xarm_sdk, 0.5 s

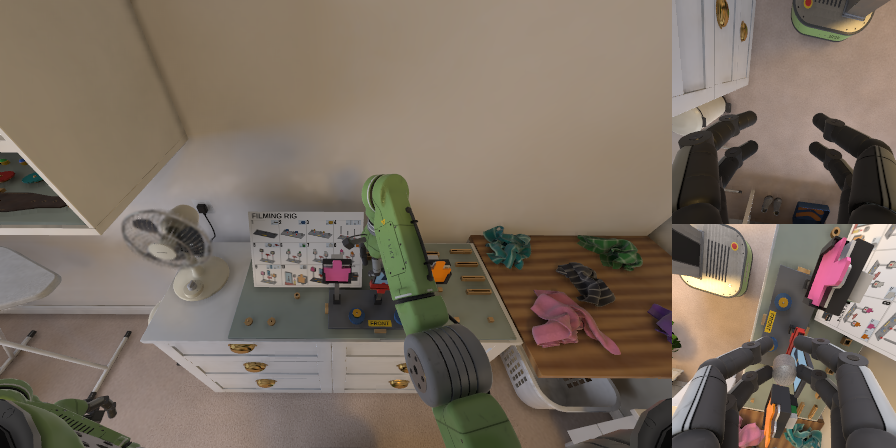R 538 -104 319, 4 -2 -100, 95 32 3, 21, tips 18 -18 147, 18 18 146, -18 20 147, -18 -20 147. L 196 550 139, 0 0 -100, -99 -16 0, 59, tips 18 38 146, 18 -37 147, -18 -37 147, -18 37 147. Base. Camera 114 2 889, 72 0 -70, 0 -100 0
right.set_servo_cartesian([537.6, -104.3, 319.3, 178.4, 1.8, 108.4])
right.set_gripper_position(138)
right.move_thumb(18.3, -18.3, 146.6)
right.move_index(18.4, 18.2, 146.5)
right.move_middle(-18.4, 19.6, 146.9)
right.move_ring(-18.4, -19.6, 146.6)
left.set_servo_cartesian([195.8, 549.5, 138.5, 179.9, -0.3, -80.5])
left.set_gripper_position(395)
left.move_thumb(17.9, 37.7, 146.4)
left.move_index(18.4, -36.9, 146.6)
left.move_middle(-18.4, -37.4, 146.6)
left.move_ring(-18.4, 37.5, 146.8)
base.move(0.0, 0.0, 0.0)

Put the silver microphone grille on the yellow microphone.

right.set_servo_cartesian([585.2, -206.9, 293.1, 178.3, 0.9, 91.1])
right.set_gripper_position(140)
right.move_thumb(18.3, -19.1, 146.5)
right.move_index(18.4, 18.8, 146.6)
right.move_middle(-18.4, 12.2, 144.9)
right.move_ring(-18.4, -13.1, 144.7)
left.set_servo_cartesian([196.0, 549.5, 138.3, 180.0, -0.3, -80.6])
left.set_gripper_position(394)
left.move_thumb(17.9, 37.6, 146.4)
left.move_index(18.4, -37.2, 146.7)
left.move_middle(-18.4, -37.5, 146.6)
left.move_ring(-18.4, 37.7, 146.6)
base.move(0.1, 0.0, 0.0)
